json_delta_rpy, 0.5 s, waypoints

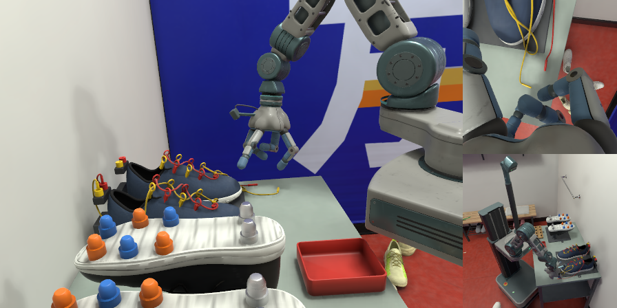R 516 55 62, -5 21 -98, 23 -95 -21, 82, tips 0 -124 137, 8 0 129, 0 -23 98, -44 0 149. Base. Camera -122 708 433, 72 -60 -34, -66 -75 -7

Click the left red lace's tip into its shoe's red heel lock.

{"arm": {"position": {"x": 7.8, "y": 10.8, "z": -3.4}, "rotation": {"roll": 1.4, "pitch": 0.6, "yaw": 57.5}, "thumb": {"thumb_x": 0.0, "thumb_y": -1.2, "thumb_z": -1.2}, "index": {"index_x": 0.0, "index_y": 0.0, "index_z": -0.2}, "middle": {"middle_x": 0.0, "middle_y": 0.3, "middle_z": -0.4}, "ring": {"ring_x": -8.1, "ring_y": 0.0, "ring_z": 4.7}}}
